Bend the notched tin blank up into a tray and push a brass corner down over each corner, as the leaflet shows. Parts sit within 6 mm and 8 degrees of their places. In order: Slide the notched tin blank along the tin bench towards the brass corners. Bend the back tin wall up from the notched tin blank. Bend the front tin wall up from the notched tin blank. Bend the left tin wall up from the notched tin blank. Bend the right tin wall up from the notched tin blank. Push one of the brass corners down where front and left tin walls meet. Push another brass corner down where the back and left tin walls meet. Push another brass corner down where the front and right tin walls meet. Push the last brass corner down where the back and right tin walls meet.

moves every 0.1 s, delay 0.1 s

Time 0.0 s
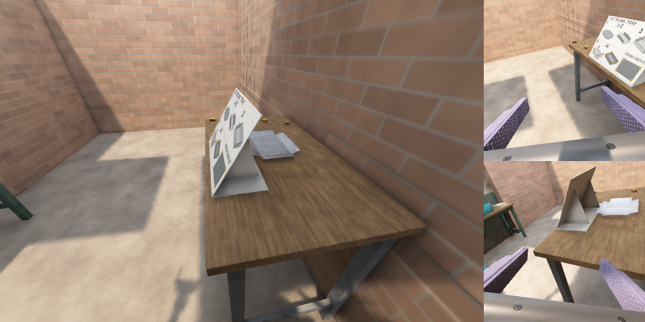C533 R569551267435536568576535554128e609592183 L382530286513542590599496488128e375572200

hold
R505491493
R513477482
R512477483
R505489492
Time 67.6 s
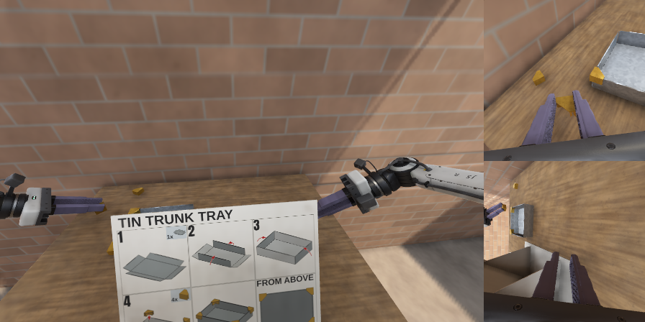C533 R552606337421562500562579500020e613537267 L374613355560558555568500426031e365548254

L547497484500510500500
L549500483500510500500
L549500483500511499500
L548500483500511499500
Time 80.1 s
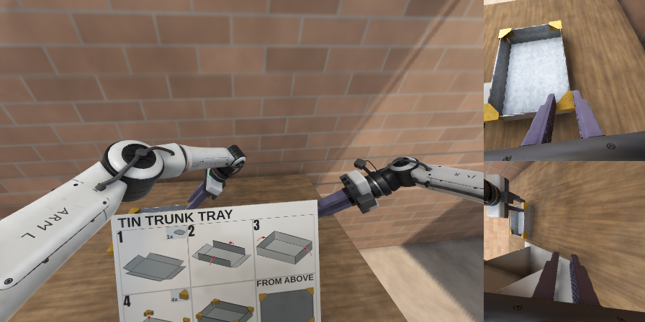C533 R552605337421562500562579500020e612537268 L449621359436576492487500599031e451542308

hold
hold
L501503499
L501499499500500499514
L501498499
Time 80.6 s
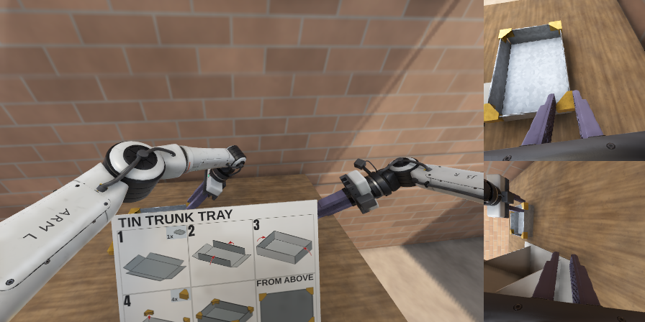C532 R552606337421562500562579500020e612537268 L449621359435576492488500599031e452543308

hold
hold
R500500500500500500540 L500497499
R500500500500500500540 L500481494
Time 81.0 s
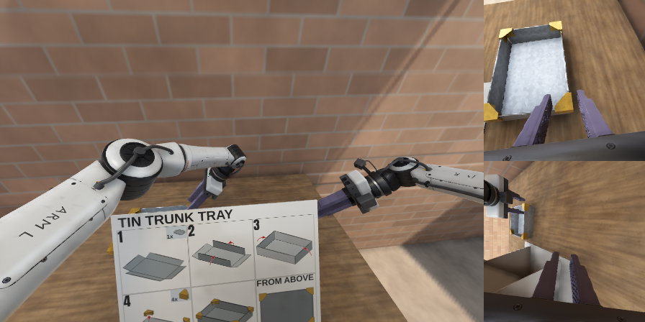C533 R552605337421562500562579500020e612537268 L449620359436576492488500599045e451542308

R500500500500500500540 L501465487500500500540
R500500500500500500540 L503461477500499500540
R500500500500500500540 L504465469499499500540
R500500500500500500540 L504467465499500500540
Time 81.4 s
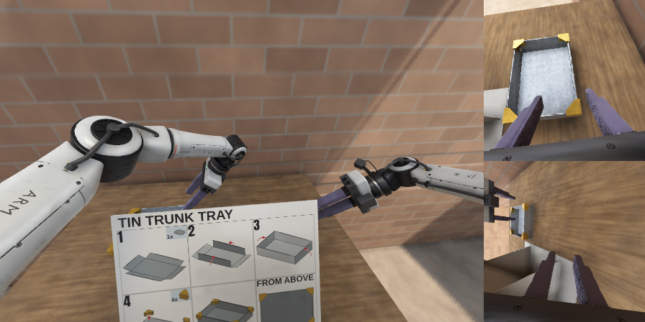C533 R552605337421562500562579500043e612537268 L450608353436576493487499599085e444530308

R500500500500500500540 L504469466499500500523
R500500500500500500540 L502481479
R500500500500500500527 L501494493
hold
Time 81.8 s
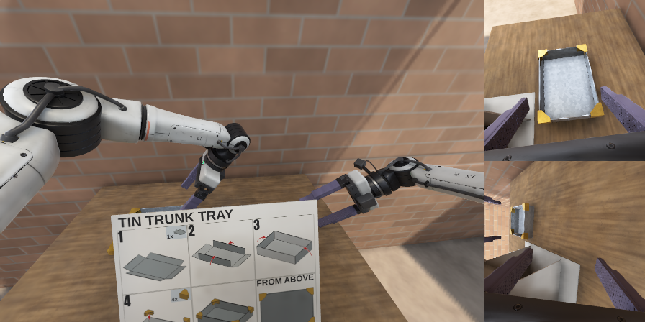C532 R552605337421561500561579500121e612537268 L452596340436576493488499599128e436518306

hold
R500500500
hold
hold
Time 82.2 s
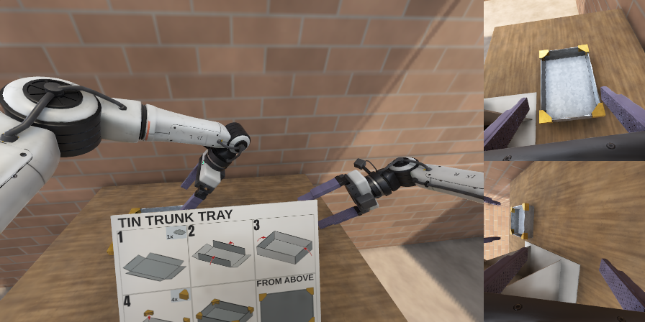C533 R552605337421561500561579500128e612537268 L452596340436576492488500599128e437518305

hold
hold
hold
hold
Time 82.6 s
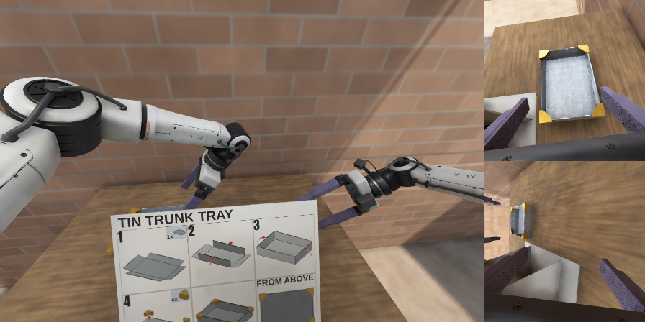C533 R552605337421561500561579500128e612537268 L452596340436576492488500599128e437519305

hold
hold
hold
hold
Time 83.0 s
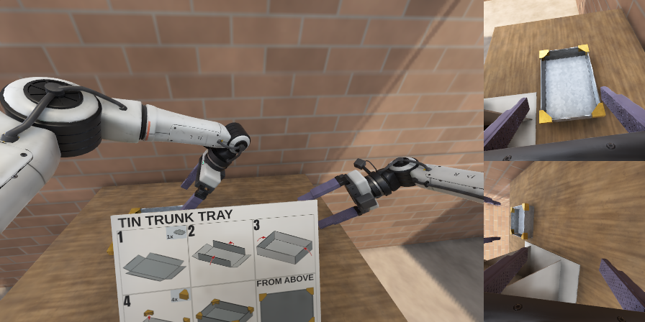C533 R552605337421561500561579500128e612537268 L452596340436576492488500599128e437518305

done
